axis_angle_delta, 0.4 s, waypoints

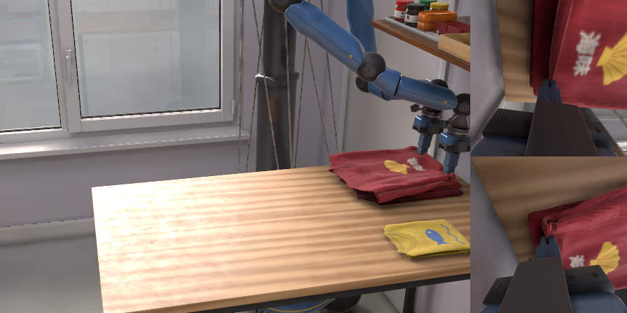R 612 24 75, -3 -11 -99, -54 -84 11, 5. L 465 113 75, -5 -12 -99, -54 -83 13, 3. Base. Camera 1446 -1881 944, -63 67 -39, 72 69 1

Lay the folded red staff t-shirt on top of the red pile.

right position: 0.4 0.7 -0.2; rotation: 0.91 -0.40 0.14 3.7; gripper: 0.0
left position: 0.5 0.7 -0.1; rotation: 0.86 -0.50 0.11 3.3; gripper: 0.0
base: 0.0 0.0 0.0
